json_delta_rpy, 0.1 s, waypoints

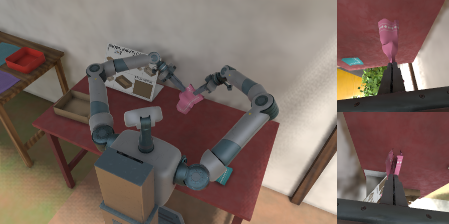R 649 -2 1016, -3 64 -77, -100 -3 1, 2. L 646 77 1013, 2 -77 -64, 100 3 0, 2. Base. Camera -619 -412 2158, 64 30 -70, 44 -90 2

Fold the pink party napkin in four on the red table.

{"right": {"position": {"x": 0.4, "y": 2.5, "z": 1.7}, "rotation": {"roll": -11.4, "pitch": -0.6, "yaw": 0.1}, "grip": 0.03}, "left": {"position": {"x": 0.7, "y": 0.8, "z": -14.4}, "rotation": {"roll": -11.5, "pitch": -0.7, "yaw": 0.3}}, "base": {"forward": 0.2, "left": 0.0, "turn_left": 0.0}}
